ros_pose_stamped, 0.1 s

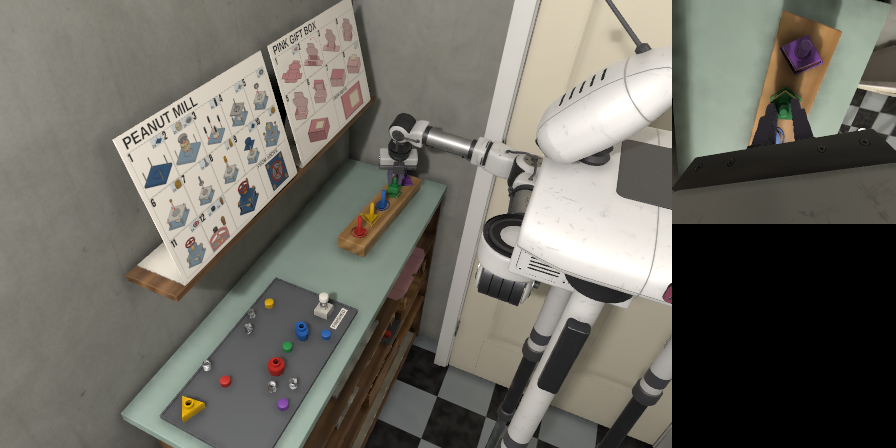R 646 -458 97, 11 -23 -97, -90 -43 0, 20. Base. Camera 233 817 1015, 34 -69 -64, -90 -44 1
pose: {position: {x: 0.6461, y: -0.4578, z: 0.0967}, orientation: {x: 0.840, y: -0.528, z: 0.109, w: 0.067}}
gripper: {position: 0.0203}
base: {forward: 0.0000, left: 0.0000, turn_left: 0.000}

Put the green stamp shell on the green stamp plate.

pose: {position: {x: 0.6463, y: -0.4580, z: 0.0872}, orientation: {x: 0.840, y: -0.528, z: 0.109, w: 0.067}}
gripper: {position: 0.0000}
base: {forward: 0.0000, left: -0.0001, turn_left: 0.000}
